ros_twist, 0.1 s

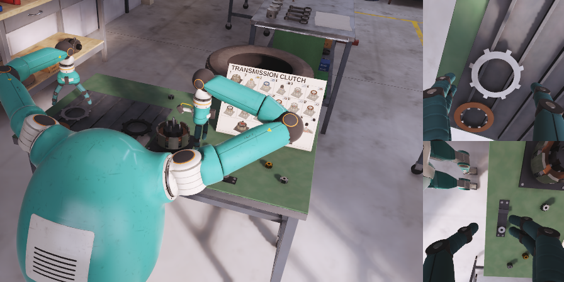R 350 -183 170, 1 0 -100, 99 13 1, 52, tips 0 -35 145, 12 34 146, -12 35 147. L 556 468 68, 1 -1 -100, 39 -92 1, 126, tips 0 75 146, 12 -74 147, -12 -74 147. Base. Camera -718 -490 945, 80 20 -57, 29 -95 8

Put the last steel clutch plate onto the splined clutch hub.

right_twist: {linear: {x: 0.000, y: 0.000, z: 0.000}, angular: {x: 0.00, y: 0.00, z: 0.00}}
right_gripper: {position: 0.052}
right_thumb: {thumb_x: 0.000, thumb_y: 0.000, thumb_z: 0.000}
right_index: {index_x: 0.000, index_y: 0.000, index_z: 0.000}
right_middle: {middle_x: 0.000, middle_y: 0.000, middle_z: 0.000}
left_twist: {linear: {x: -0.014, y: -0.019, z: -0.125}, angular: {x: 0.00, y: 0.00, z: 0.00}}
left_gripper: {position: 0.126}
left_thumb: {thumb_x: 0.000, thumb_y: 0.000, thumb_z: 0.000}
left_index: {index_x: 0.000, index_y: 0.000, index_z: 0.000}
left_middle: {middle_x: 0.000, middle_y: 0.000, middle_z: 0.000}
cmd_vel: {linear: {x: 0.000, y: 0.000}, angular: {z: 0.00}}
